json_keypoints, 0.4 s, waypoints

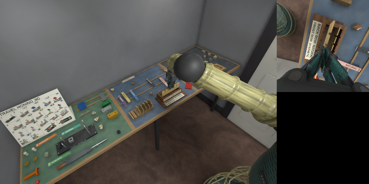R 595 -648 126, 0 0 -100, 70 -72 0, 3. Base. Camera 590 233 954, 23 -67 -71, -97 -21 -11
{"arm": {"points": [594.4, -648.6, 246.3, 586.5, -640.0, 126.3, 602.8, -656.8, 126.4]}, "base": [0.0, 0.0, 0.000]}

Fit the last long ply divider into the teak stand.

{"arm": {"points": [594.1, -648.1, 242.7, 587.4, -640.8, 122.7, 601.3, -655.2, 122.7]}}
